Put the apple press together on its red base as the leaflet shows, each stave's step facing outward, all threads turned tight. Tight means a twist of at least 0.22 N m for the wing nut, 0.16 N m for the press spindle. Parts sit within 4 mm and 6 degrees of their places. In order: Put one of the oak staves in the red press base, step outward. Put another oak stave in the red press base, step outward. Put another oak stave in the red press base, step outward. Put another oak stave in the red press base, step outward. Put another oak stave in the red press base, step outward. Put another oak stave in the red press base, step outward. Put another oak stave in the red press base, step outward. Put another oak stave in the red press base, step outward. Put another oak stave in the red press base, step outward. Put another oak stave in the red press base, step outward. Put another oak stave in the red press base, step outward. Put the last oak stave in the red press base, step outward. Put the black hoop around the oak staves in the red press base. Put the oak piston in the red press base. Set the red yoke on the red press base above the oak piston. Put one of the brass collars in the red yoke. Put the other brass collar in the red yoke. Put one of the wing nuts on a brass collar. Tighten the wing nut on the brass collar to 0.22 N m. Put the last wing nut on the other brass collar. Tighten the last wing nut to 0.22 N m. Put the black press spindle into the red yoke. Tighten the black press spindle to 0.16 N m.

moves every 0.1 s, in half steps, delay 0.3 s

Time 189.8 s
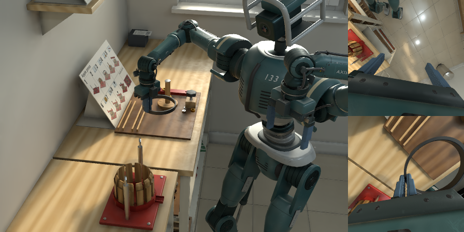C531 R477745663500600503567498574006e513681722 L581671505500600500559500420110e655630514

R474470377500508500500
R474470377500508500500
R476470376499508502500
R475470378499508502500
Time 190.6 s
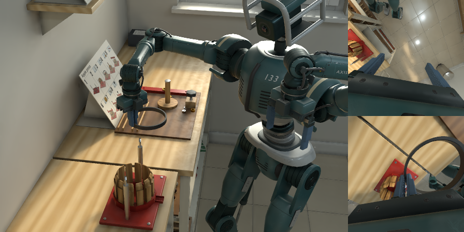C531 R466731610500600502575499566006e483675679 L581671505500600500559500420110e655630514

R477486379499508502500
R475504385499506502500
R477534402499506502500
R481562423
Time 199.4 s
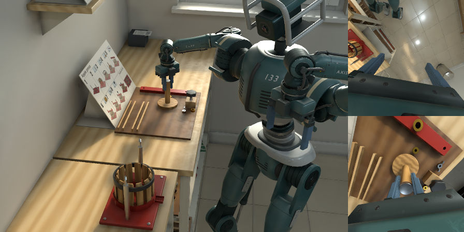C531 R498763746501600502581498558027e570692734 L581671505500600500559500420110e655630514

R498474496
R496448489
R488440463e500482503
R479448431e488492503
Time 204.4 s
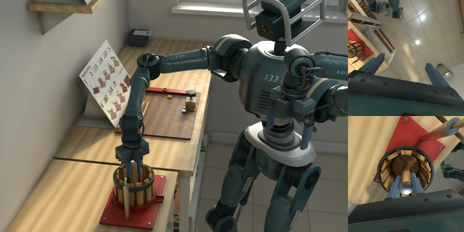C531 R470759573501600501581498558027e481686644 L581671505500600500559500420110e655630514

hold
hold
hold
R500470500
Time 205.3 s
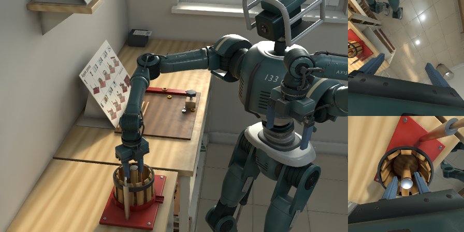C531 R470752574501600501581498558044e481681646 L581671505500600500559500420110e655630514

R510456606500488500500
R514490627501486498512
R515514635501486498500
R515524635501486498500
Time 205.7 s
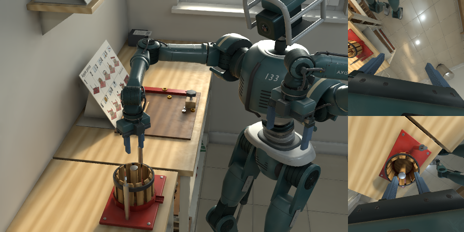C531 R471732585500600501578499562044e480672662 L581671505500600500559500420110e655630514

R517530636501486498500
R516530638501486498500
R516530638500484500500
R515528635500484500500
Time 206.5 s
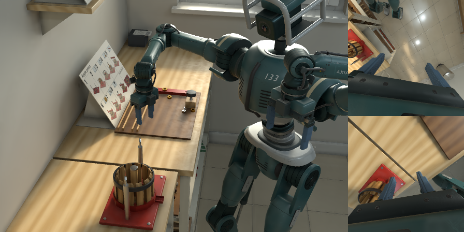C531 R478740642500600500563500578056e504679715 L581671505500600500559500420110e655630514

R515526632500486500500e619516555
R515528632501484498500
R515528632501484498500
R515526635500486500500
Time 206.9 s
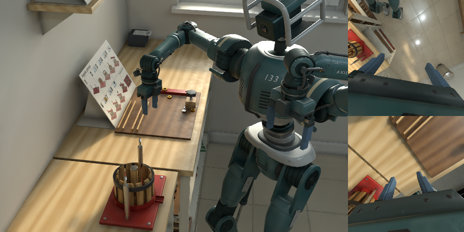C531 R481746670500600500555500584056e530684731 L581671505500600500559500419110e655630514

R515526635500486500500e590502514
R515526635502484501500e575500507
R515526632502484501500e559502502
R515524632500486500500e543502500
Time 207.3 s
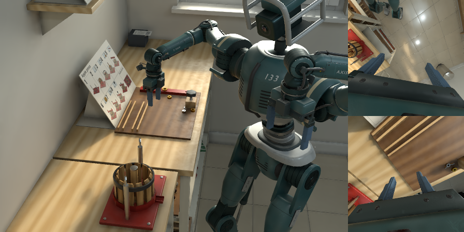C531 R485752699500600500546500589056e551684736 L581671505500600500559500420110e655630514

R515526632500486500500e528504499
R515526635502484501500e518506499
R514526634502484501500e508510499
R515526632500486500500e490514500
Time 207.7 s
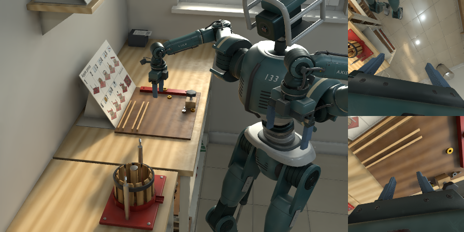C531 R488757727500600499536500593056e561684736 L581671505500600500559500420110e655630514

R513526631500486500500e481518498
R512528630502484501500e470524497
R511534611502486501500
R507542583502490501500
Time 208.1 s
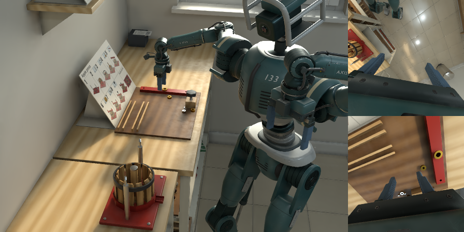C531 R492763756500600499526501597056e560687736 L581671505500600500559500420110e655630514

R502546547
R498544519
R496530505
R497516500
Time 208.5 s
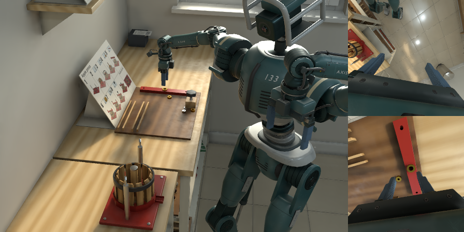C531 R495771777499600499518501598056e551693735 L581671505500600500559500420110e655630514

hold
hold
hold
hold
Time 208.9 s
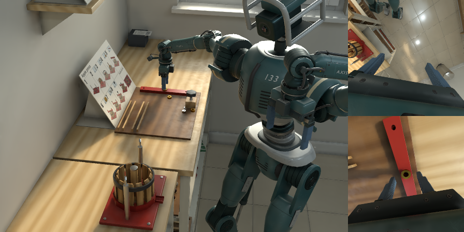C531 R495777778499600500517500599056e550696734 L581671505500600500559500420110e655630514

hold
R497516500503498500500
R497532500506498499500
R497536500504498498500
R500530500
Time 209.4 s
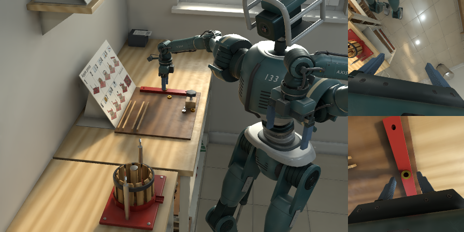C531 R495778778499600501517499599056e549696734 L581671505500600500559500420110e655630514

R498518499
hold
hold
R500500500500500500460
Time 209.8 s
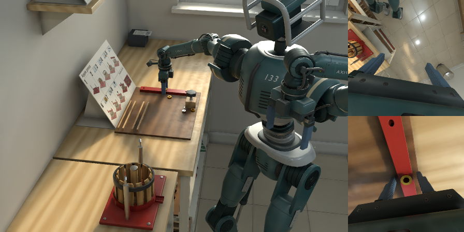C531 R494784778500600502516498599056e547699733 L581671505500600500559500420110e655630514

R500500500500500500460
R500500500500500500460
R500500500500500500460
R500500500500500500464
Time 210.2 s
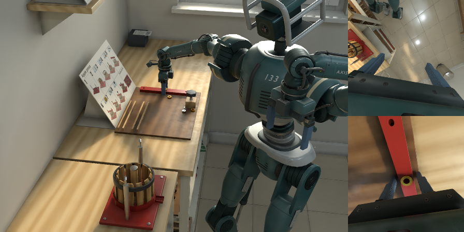C531 R494785778500600502516498599044e547699733 L581671505500600500559500420110e655630514

hold
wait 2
R500472497e518488503
R500442493
R497418475500494500500
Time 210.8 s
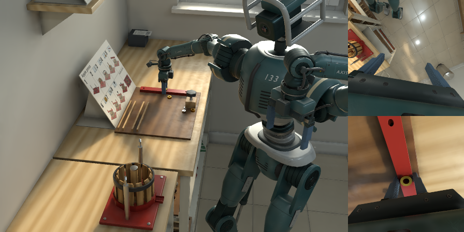C531 R494785778500600502516498599036e547699733 L581671505500600500559500420110e655630514

R495412451500488500500
R490426417500482500500
R488446390498476499500e542468504
R486462373497472500500e532480501
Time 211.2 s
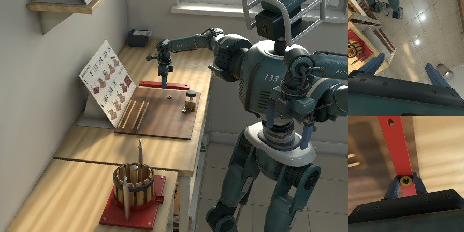C531 R493770773500600503512497599036e554690735 L581671505500600500559500420110e655630514

R487468369497472500500e520484500
R485470368498472499500e507482500
R484470367498470499500e492488501
R485470365498470499500e479490501
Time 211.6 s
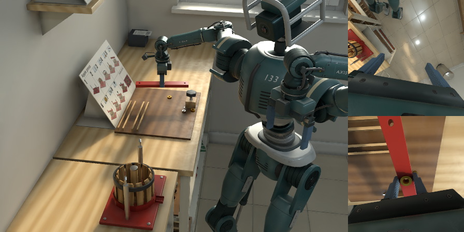C531 R491760748499600503493497600036e562684736 L581671505500600500559500420110e655630514

R485470365499472502500e472490501
R484470367499472502500e456498499
R484470367497470500500e446500499
R484468367498470499500e431504495
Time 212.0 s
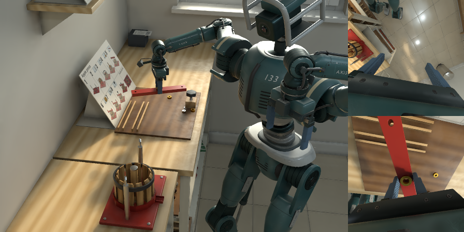C531 R487754720499600503472497596036e558681736 L581671505500600500559500420110e654630514

R485470368498472499500
R484468367498472499500
R484470367498470499500
R485468368499470502500
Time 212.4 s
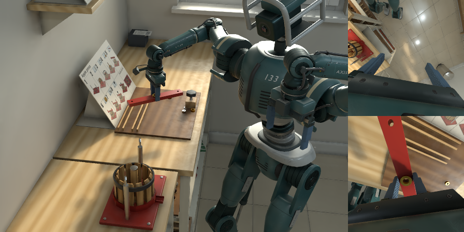C531 R484748692499600502453498588036e544681735 L581671505500600500559500420110e655630514

R485468368499470502500
R485468368498472499500
R484470369498472499500
R484470369497472500500
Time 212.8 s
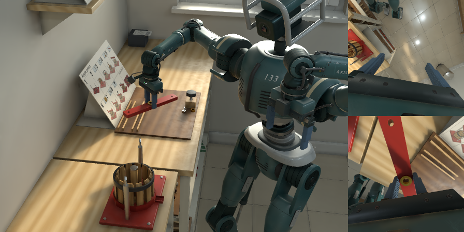C531 R481742664499600501434498576036e521680727 L581671505500600500559500420110e655630514

R485468368499470502500
R487468369500470500500e415480390
R485468368500472500500
R485468368497472500500
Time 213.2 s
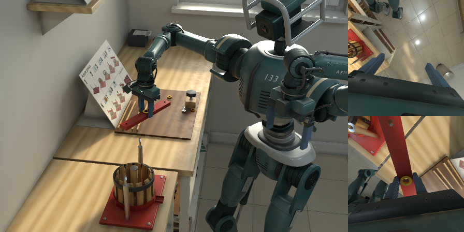C531 R477736636499600501420499560036e498679708 L581671505500600500559500420110e655630514

R487468369497470500500
R486468371499470502500
R484468369500472500500
R484470372498472499500
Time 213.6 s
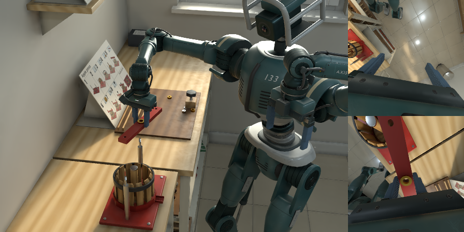C531 R474730608500600500409500542036e484675682 L581671505500600500559500420110e655630514

R485474381497474500500
R490496407499480502500
R493520437499486502500e506500436
R493538470
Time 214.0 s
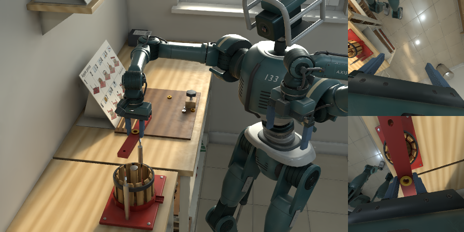C531 R471724581500600500403500522036e480673655 L581671505500600500559500420110e655630514

R494540491
R498530503
R499514502
hold
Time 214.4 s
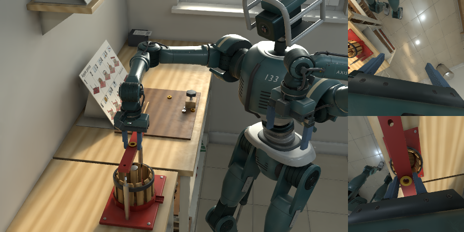C531 R470730572500600500401500516036e481675646 L581671505500600500559500420110e655630514

hold
hold
hold
hold
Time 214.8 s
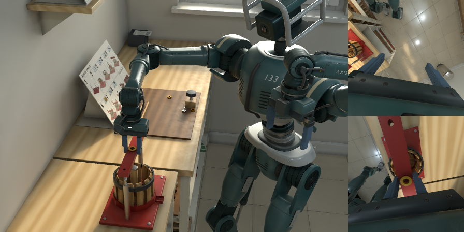C531 R470732573500600500401500516036e481676646 L581671505500600500559500420110e655630514

hold
R500498503
R502502504500498500500
R502506504500496500500
R502508504
R500508503
R500508500
R500508500
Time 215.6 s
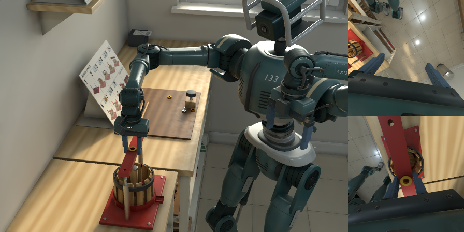C531 R470734573500600500401500515036e481676647 L581671505500600500559500420110e655630514

R500508500
R500510500
R500510500
R500510500
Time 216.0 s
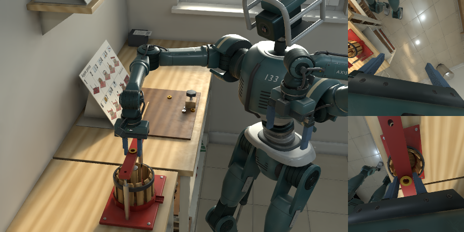C531 R470736573500600500401500514036e481677647 L581671505500600500559500420110e655630514

R500508500
R502508501
R502508501
R500510500
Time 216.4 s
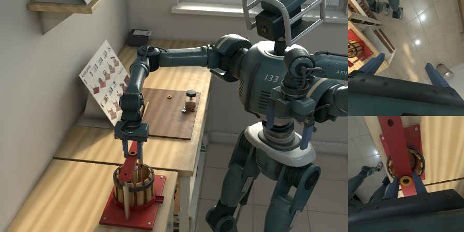C531 R470739573500600500401500515036e481679647 L581671505500600500559500420110e655630514

R500510500
R500508500
R500508500
R500510500
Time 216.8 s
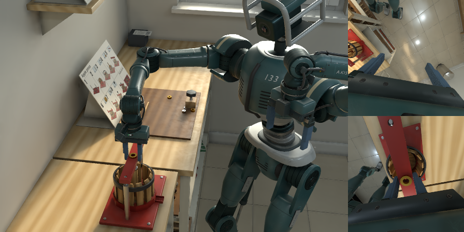C531 R470741573500600500401500515036e481680647 L581671505500600500559500420110e655630514

R502510501
R502508501
R500506500
R500504500500500500516
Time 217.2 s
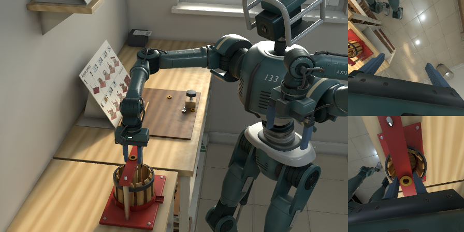C531 R470744573500600500401500514036e481681647 L581671505500600500559500420110e655630514

R500502500
hold
hold
hold
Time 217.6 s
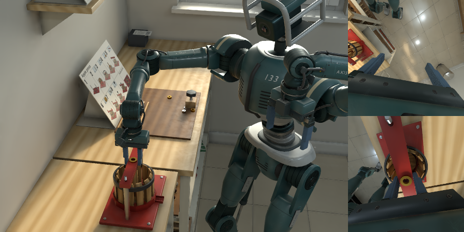C531 R470745573500600500401500514043e481682647 L581671505500600500559500420110e655630514

hold
R500472500
R500444503
R502432514
R507444533
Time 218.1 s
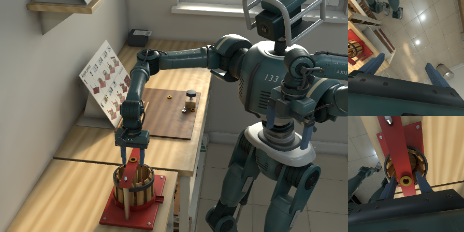C531 R470745573500600500401500514052e481681647 L581671505500600500559500420110e655630514

R510472566
R514500597500500500484
R517520619
R518528627
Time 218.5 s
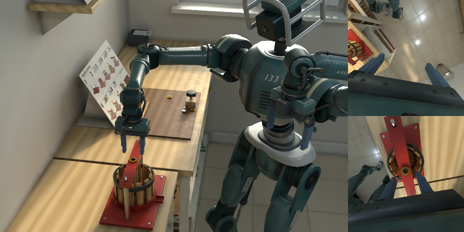C531 R471732578499600500401499514052e480676655 L581671505500600500559500420110e655630514

R522530630
R522528630
R520528631501502498500
R520530631
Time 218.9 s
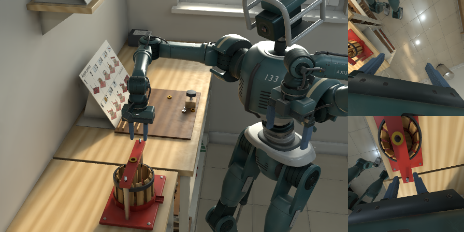C531 R475736603499600499401499514036e483678681 L581671505500600500559500420110e655630514

R520528631
R522528630
R522528630
R522528630
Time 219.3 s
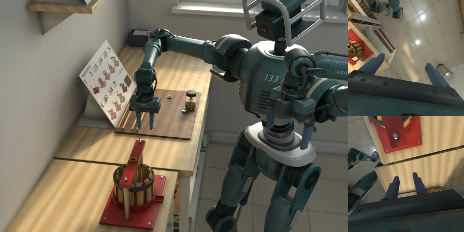C531 R479742631499600499401499515036e497681707 L581671505500600500559500420110e655630514

R520528631e617498577 Le498500499
R522528630e620498564
R520526629e618496550
R519526630e615490537
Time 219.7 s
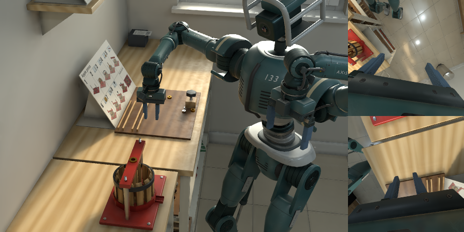C531 R484748658499600499401500515036e520680727 L581671505500600500559500420110e654630514

R519528630e606490526
R522528630e596488516
R520526629e584490509
R520526629
